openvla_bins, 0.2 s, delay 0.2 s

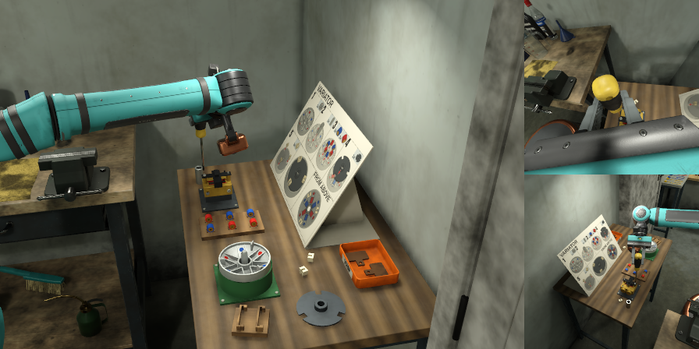R -158 -141 1376, -41 18 90, 85 -28 44, 33. Camera 826, -2 -86 -51

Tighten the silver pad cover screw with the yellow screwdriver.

127 130 129 129 150 142 53
